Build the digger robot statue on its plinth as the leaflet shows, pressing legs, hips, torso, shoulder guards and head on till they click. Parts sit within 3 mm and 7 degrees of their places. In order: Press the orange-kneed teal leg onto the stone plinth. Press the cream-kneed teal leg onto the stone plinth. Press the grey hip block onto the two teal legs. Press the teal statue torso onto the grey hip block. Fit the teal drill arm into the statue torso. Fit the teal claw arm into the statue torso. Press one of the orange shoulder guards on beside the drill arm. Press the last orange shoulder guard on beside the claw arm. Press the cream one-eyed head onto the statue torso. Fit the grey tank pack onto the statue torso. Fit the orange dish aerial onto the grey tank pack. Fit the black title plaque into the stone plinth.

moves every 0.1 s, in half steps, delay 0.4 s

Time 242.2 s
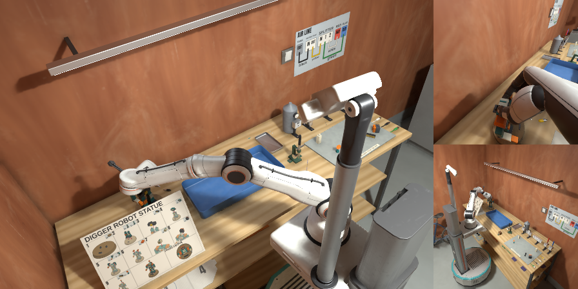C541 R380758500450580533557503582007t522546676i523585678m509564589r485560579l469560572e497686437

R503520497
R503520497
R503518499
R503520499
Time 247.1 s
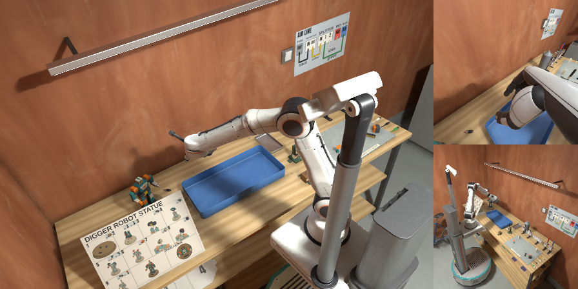C541 R446745522455586525550501587031t521530677i521603679m509562605r486557594l470556585e546643439

R620500541501498494500
R620502541499498493500
R618502540499498493500
R618502540501498494500
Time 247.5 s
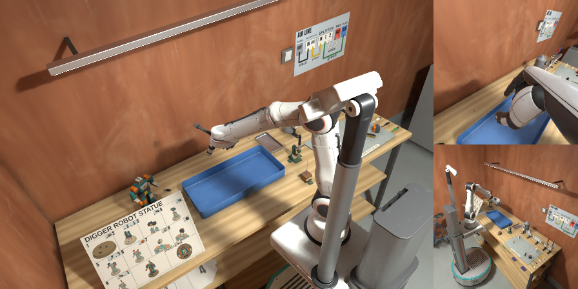C541 R472746531458588523547500588031t521530677i521603679m509562605r486557594l470556585e562639436

R618502540501498494500
R618502540499498493500
R618504540500498491500
R618504540501498492500
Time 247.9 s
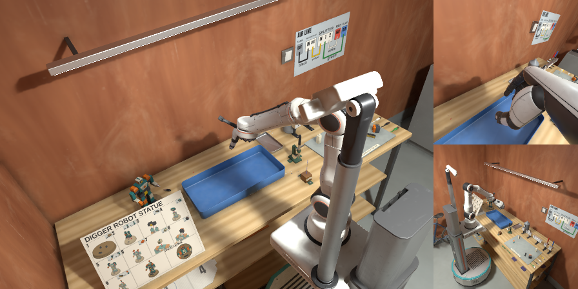C541 R498747539461590520544499590031t521530677i521603679m509562605r486557594l470556585e573637430

R612504538501498494500
R605502535501498494500
R570500524
R530498511502502496500
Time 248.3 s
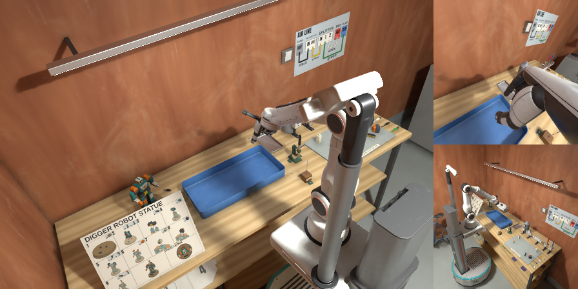C541 R524748548464592518541498591031t521530677i521603679m509562605r486557594l470556585e577637426

hold
hold
R500496500
hold
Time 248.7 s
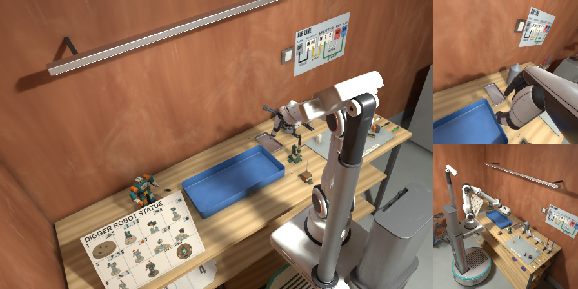C541 R545750554466593517539497592031t521530677i521603679m509562605r486557594l470556585e576637426

hold
R496500498
hold
hold
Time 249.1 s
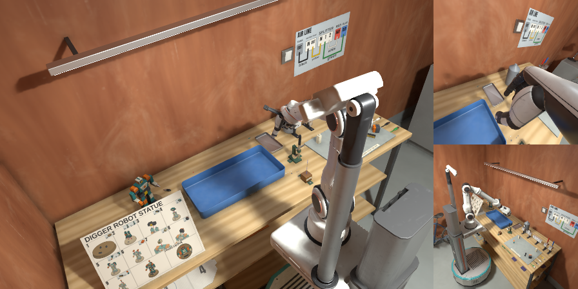C541 R546749555467593518539497592031t521530677i521603679m509562605r486557594l470556585e576637426

hold
R528502510498498499500
R556504518499498497500
R563504521501498498500
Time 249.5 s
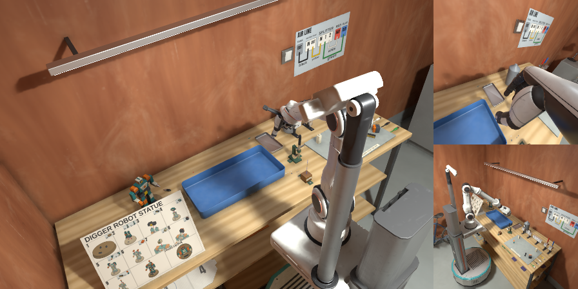C541 R545749555468593518540496592031t521530677i521603679m509562605r486557594l470556585e576637426

R557502518501498498500
R554500517500498496500
R552502516
R552502516
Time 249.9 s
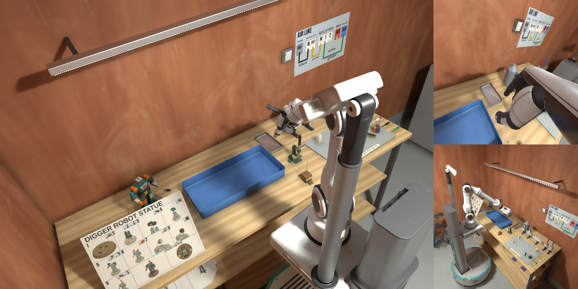C541 R551750557468593517539497592031t521530677i521603679m509562605r486557594l470556585e576637428

R554504517502498496500
R560504517500498496500
R567506520500498496500
R578508525500498496500
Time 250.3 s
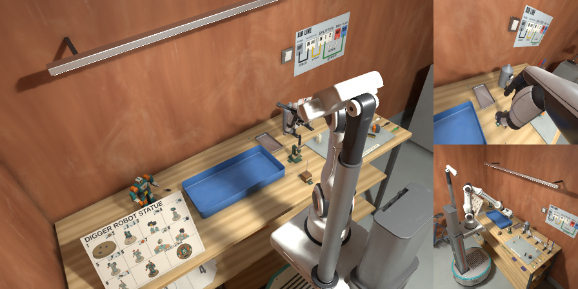C541 R562751560469594516537497593031t521530677i521603679m509562605r486557594l470556585e576637431

R592510529501496494500
R603512534501496494500
R613512536501496494500
R615514537501496494500
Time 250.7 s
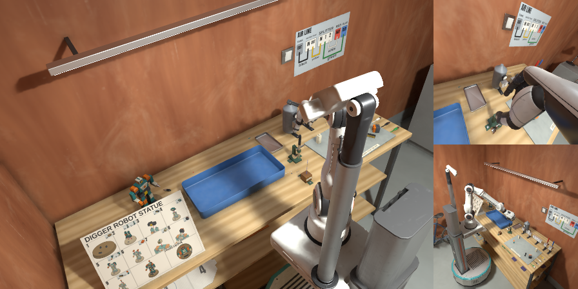C541 R575752565471595515536496593031t521530677i521603679m509562605r486557594l470556585e577638436

R615514537501498492500
R614516538501498492500
R614516538501498492500
R614518538501496492500
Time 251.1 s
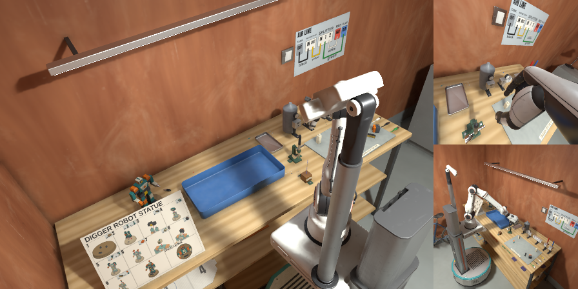C541 R597755572474596513532496595031t521530677i521603679m509562605r486557594l470556585e583640448

R612518538501496492500
R613520536501498492500
R611522535503498493500
R610524537503498493500
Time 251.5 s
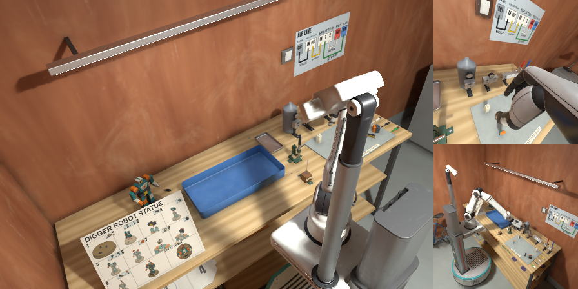C541 R623759580477597512529495596031t521530677i521603679m509562605r486557594l470556585e593646460

R610528539501498492500
R610532539501496492500
R609536536503496493500
R605542535503498493500
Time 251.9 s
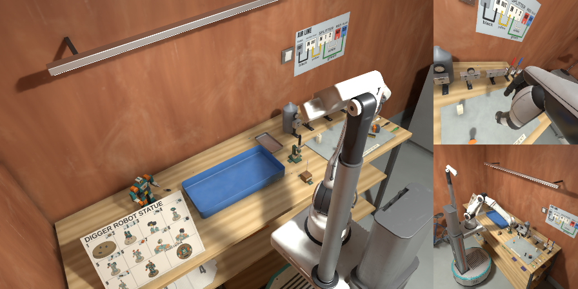C541 R648764589481598511526494596031t521530677i521603679m509562605r486557594l470556585e606656472

R600548535503498493500
R589556532503498493500
R571560527
R549556519502500494500
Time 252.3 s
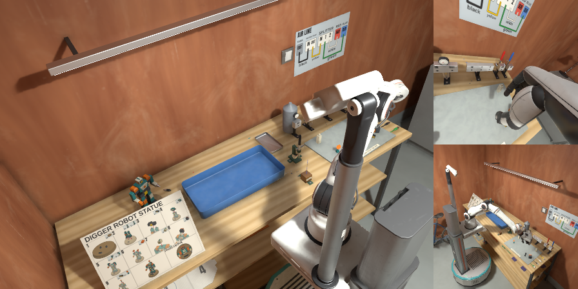C541 R673771597484598510522494597031t521530677i521603679m509562605r486557594l470556585e621673482

R528550512
R512536507
R503524503
R499510502
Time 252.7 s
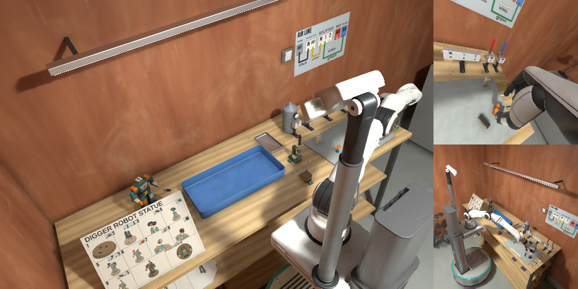C541 R693783603487599510520493598031t521530677i521603679m509562605r486557594l470556585e633697489

hold
hold
hold
hold
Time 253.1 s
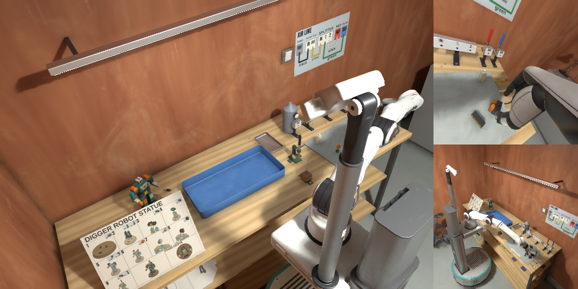C541 R698792605488599510519492598031t521530677i521603679m509562605r486557594l470556585e635708490

hold
R496496498
hold
hold
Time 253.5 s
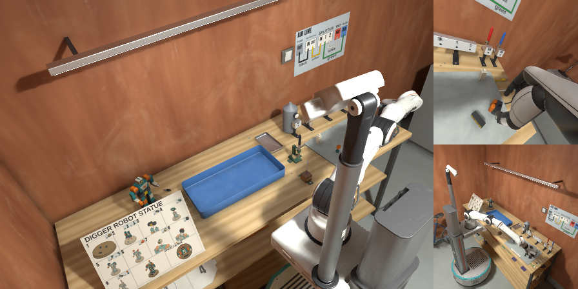C541 R698793605489599511520492598031t521530677i521603679m509562605r486557594l470556585e635708490

hold
R494508498
R492518499501500498500
R492524499
R492524499
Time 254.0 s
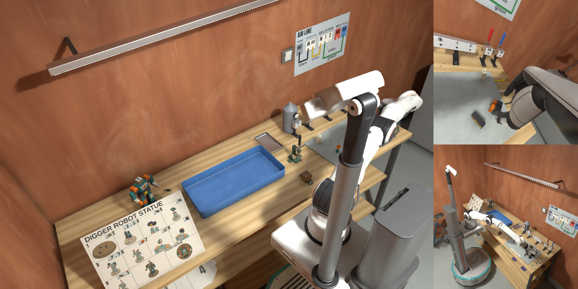C541 R697792605489599511520492598031t521530677i521603679m509562605r486557594l470556585e635707490

R494522498
R496518498t500504500i500495500
R499512497t500506500i500493500
R498508499t500506500i500493500
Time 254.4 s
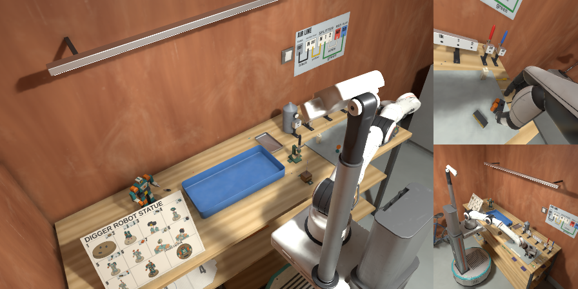C541 R696796605490599511520491598031t521530677i521603679m509562605r486557594l470556585e635707491

Rt500505500i500493500
R498500499t500505500i500493500
Rt500505500i500492500
Rt500501499i500496499
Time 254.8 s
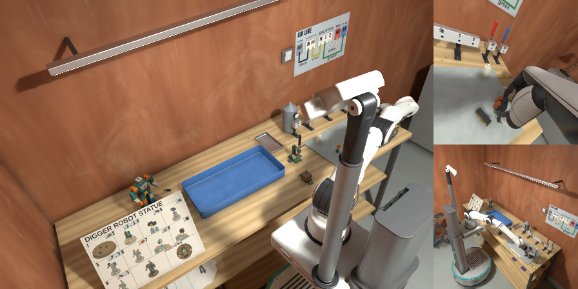C541 R696800605490599511519491598025t521534677i521599679m509562605r486557594l470556585e635709491

Rt501508498i501490497m500500498r500500498l500500498
R499500497t501515496i502485495m500499495r500500496l501500496
Rt502520495i503482495r500500496
Rm500500495r500500496l501501496
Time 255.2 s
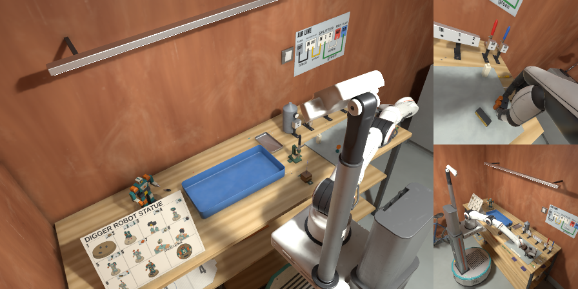C541 R696801605490599511520491598017t521539677i521593679m509562605r486557594l470556585e635710491

Rm500500495r500500496l501501496
Rm500500496r500501496
R499496497m500500496r500501496l500501497
R499484497m500500496r500501496l500501497
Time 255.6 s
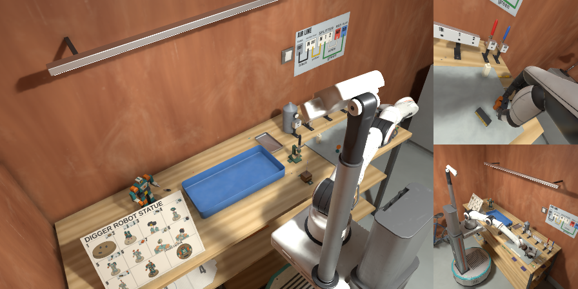C541 R696801605490599511520491598016t521539677i522590678m509561601r486557590l470556581e635710491

R498468499m500500496r500501496l500501497
R494446498m500501496r499501497l500501497
R487430494
R469416486m500502498r499502498l500501498
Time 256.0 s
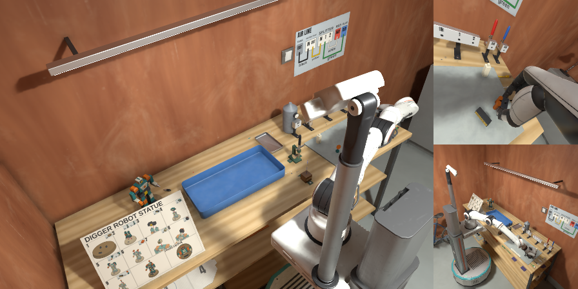C541 R696801605490599511520491598016t521539677i522591678m509561596r486558585l470557577e635710491

R450412480500500500500
R432416475500502500500
R419428470497504501500
R406436466497504501500
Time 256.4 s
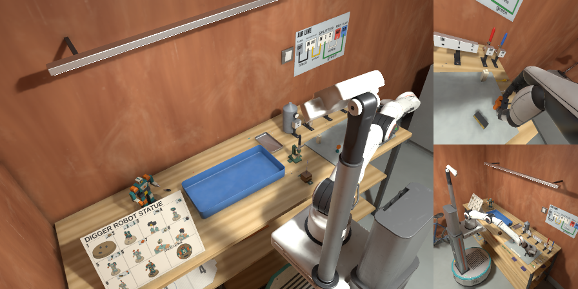C541 R695791605490599511520491598016t521539677i522591678m509562590r486558581l469559573e634702490

R393438460497504501500
R386444457497504501500
R380450455497504501500
R379458457497504501500
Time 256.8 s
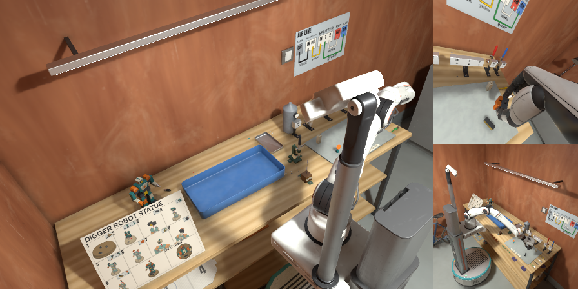C541 R681774600491599512522490597017t521539677i522591678m509564589r485560580l469559572e624678484

R378462456497504503500
R376464455497504503500
R378468456497504501500
R378472456497502501500
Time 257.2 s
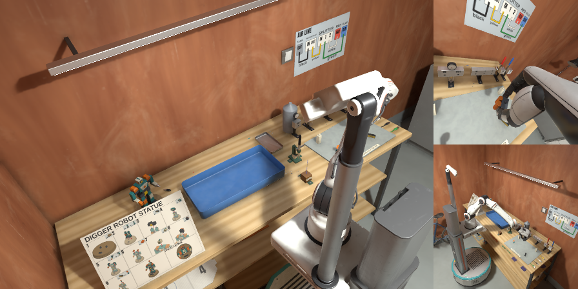C541 R658762591492599513526489596017t521539677i522591678m509564589r485560580l469559572e608657472

R382476455497502503500
R389478459497504503500
R402482464497504501500
R411484468497502501500
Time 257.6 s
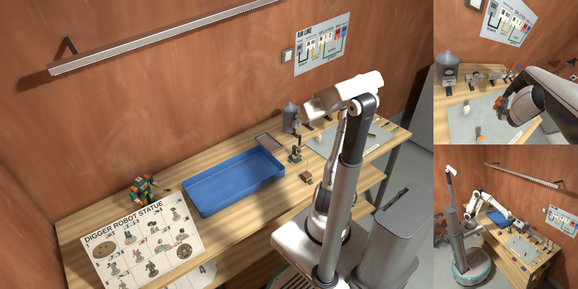C541 R631754582492599514530489595017t521539677i522591678m509564589r485560580l469559572e592645458

R419486471497502501500
R419486471497504501500
R415488470
R408488467497504501500
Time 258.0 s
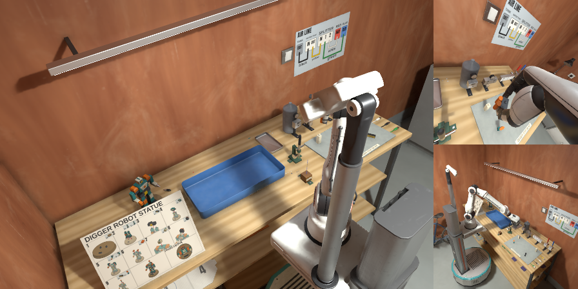C541 R608749573493599514533489594017t521539677i522591678m509564589r485560580l469559572e582639445

R398488464497504501500
R385486459497504501500
R378488456497504501500
R374490454498504504500
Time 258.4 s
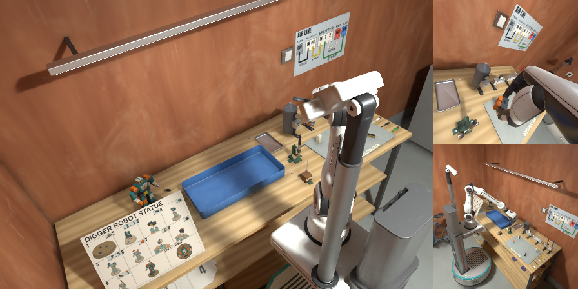C541 R590746567493599514536490593017t521539677i522591678m509564589r485560580l469559572e577638435

R372492453497504503500
R374490454497504501500
R374492454497504503500
R374494454497504503500
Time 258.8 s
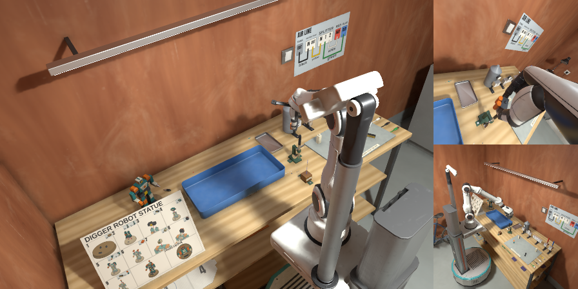C541 R566743558494599514539490591017t521539677i522591678m509564589r485560580l469559572e576637426

R374496454495504502500
R372496453495504502500
R372498453497504503500
R374498454497504503500
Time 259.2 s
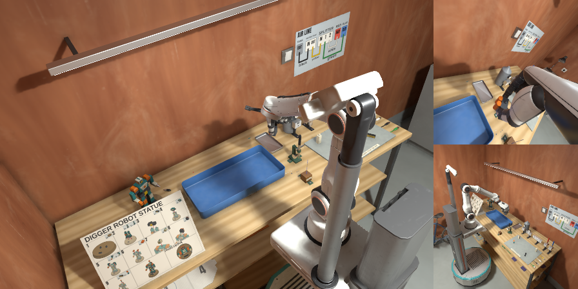C541 R539741548494599515544489589017t521539677i522591678m509564589r485560580l469559572e577637425

R374498454495504502500
R375498452495504502500
R375500452497504501500
R375502452497504501500
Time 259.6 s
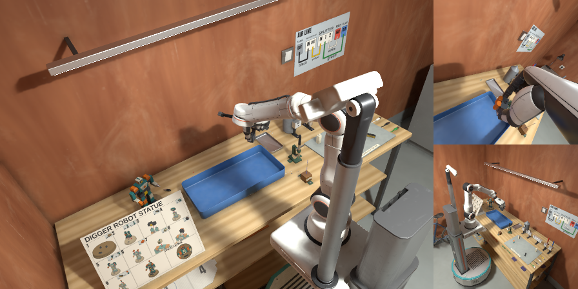C541 R512740539495599515548489587017t521539677i522591678m509564589r485560580l469559572e571638432

R372504453497504503500
R382506455497504503500
R394506458497504501500
R408508465497502501500
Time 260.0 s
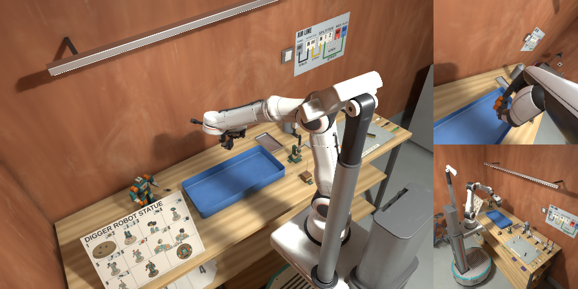C541 R485739529496599515552489585017t521539677i522591678m509564589r485560580l469559572e556640439

R425508472
R450508480497500503500
R469508487
R485506494
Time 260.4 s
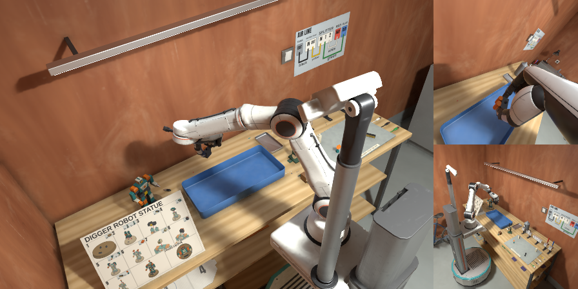C541 R459740519497599515555489583017t521539677i522591678m509564589r485560580l469559572e538648442

R497502497499500502500
Rt503518496i502483495r500501499
hold
hold
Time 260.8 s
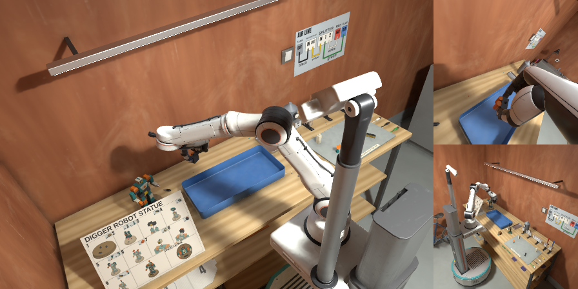C541 R446742515497599514556490582017t521539677i522591678m509564589r485560580l469559572e528653443

R502498501
B500501500
B500507500
B501519500
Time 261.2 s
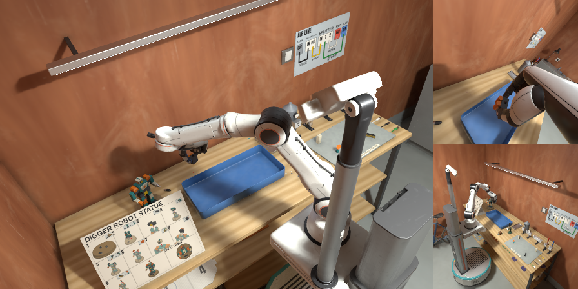C541 R446742515496599514556491582017t522539677i522591678m509564589r486560579l469559572e528654443

B502533500
B503545500
B503554500
B503559500
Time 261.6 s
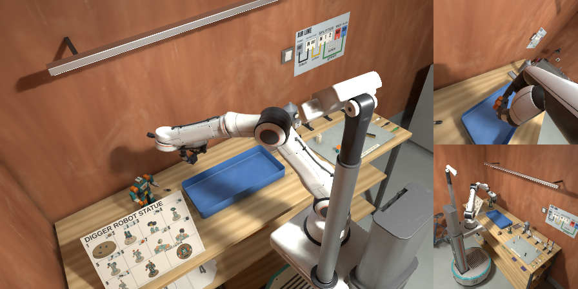C541 R445742514496599514556491582017t523539677i522591678m509564589r486561579l469559572e527654443

B503560500
B503558500
B503553500
Rt501518495 B503545500
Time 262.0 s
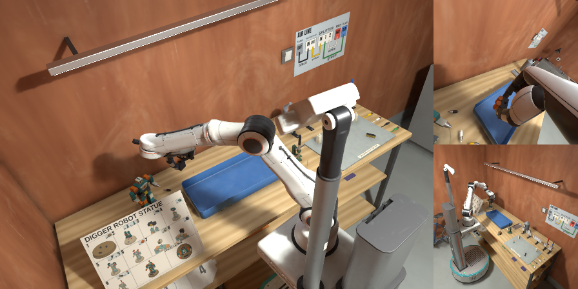C541 R429742505496599514556491582017t523539677i522591678m509564589r486561579l469559572e511654433

B502534500
B501520500
hold
hold
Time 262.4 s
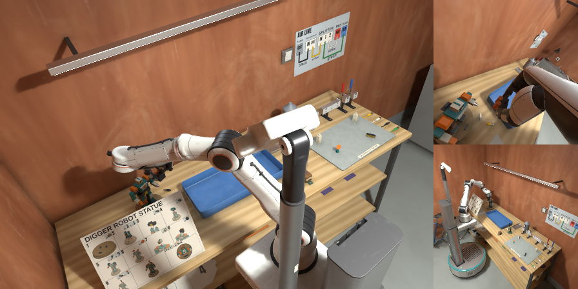C541 R408742491496599514556491582017t523539677i522591678m509564589r486561579l469559572e490654419

hold
hold
hold
hold
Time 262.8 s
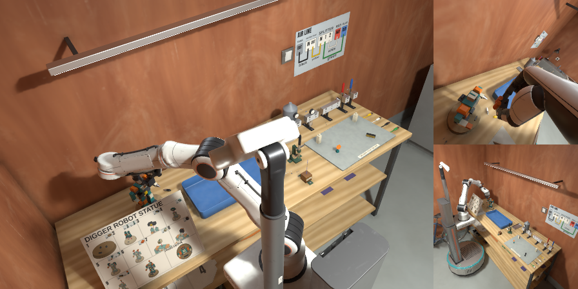C541 R399742485496599514556490582017t522539677i522591678m509564589r486561579l469559572e482654414

hold
E496501
E476508
E446517
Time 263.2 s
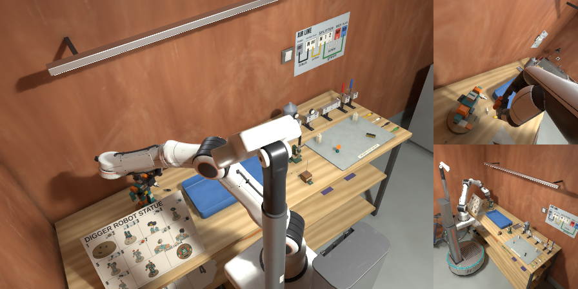C541 R400742486496599514556491582017t522539677i522591678m509564589r486561579l469559572e482654414

E419526
E408529
E420525
E449516
hold
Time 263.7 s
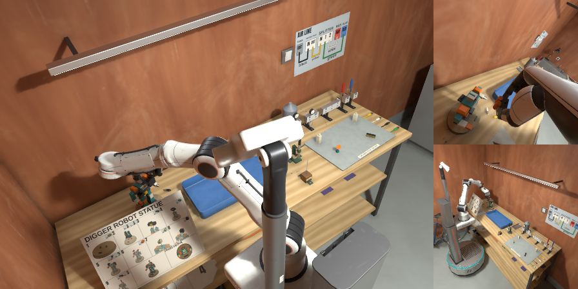C541 R400742486496599514556491582017t522539677i522591678m509564589r486561579l469559572e482654414

hold
hold
hold
Rr501500500
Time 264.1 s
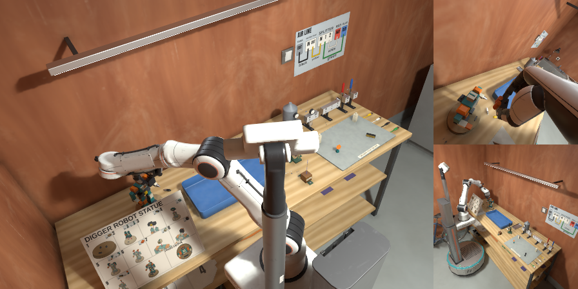C541 R400742486496599514556491582017t522539677i522591678m509564589r486561579l469559572e482654414

Rt500518495r501501500l499500500
R502496500r500501500
R502486500
R498474504r499500500l501500500
R481470515
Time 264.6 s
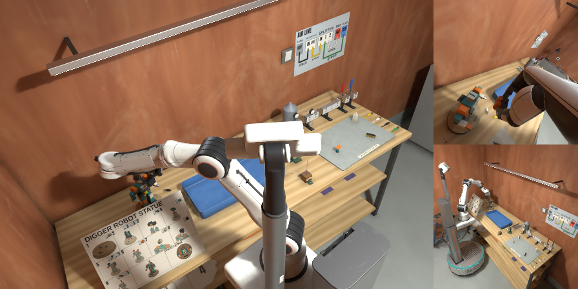C541 R400742486496599514556491582017t522539677i522591678m509564589r486561579l469559572e482654414

R461478528
R442492541
R429502552
R427518554500500502500
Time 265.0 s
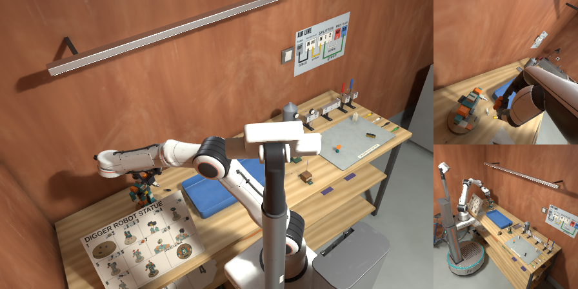C541 R399740486496599514556491582017t521539677i522591678m509564589r486561579l468559572e482654414

R431530552
R442546543
R456560532
R473562519
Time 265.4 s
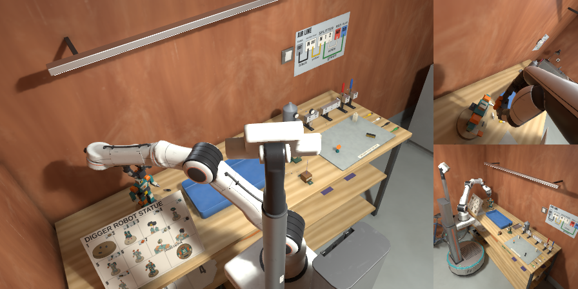C541 R387737495497599513556491582017t521539677i522591678m509564589r486561579l468559572e471664420

R488552509
R498536502
R502524500
R502510500500500502500
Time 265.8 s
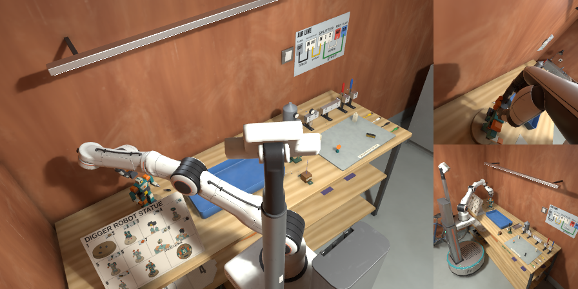C541 R374747504497599513557491582017t521539677i522591678m509564589r486561579l468559572e457685427

hold
hold
hold
hold
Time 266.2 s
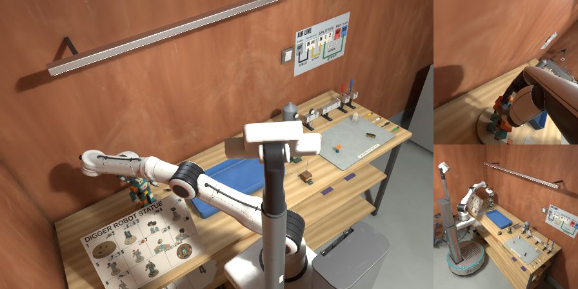C541 R372757505496599513556491582017t521539677i522591678m509564589r486561579l468559572e456689428

R506498500
R508498500
hold
hold
hold
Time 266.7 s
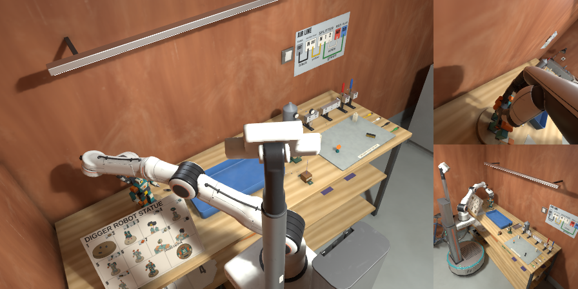C541 R372757505496599513557491582017t521539677i522591678m509564589r486561579l468559572e456689428

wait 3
R506498498
R508500498502500502500
R508502498504502502500
R506502498
R504504498502500500500
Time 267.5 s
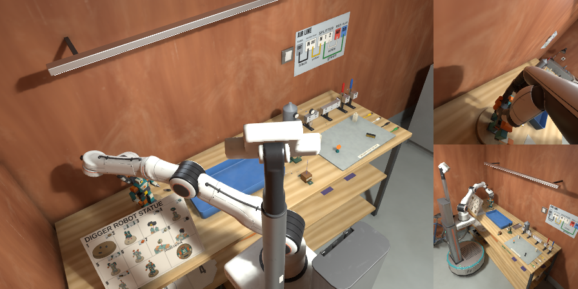C541 R372757505496599513557491582017t521539677i522591678m509564589r486561579l468559572e456688428

R504504500
R504504500
R504506500
R504508500
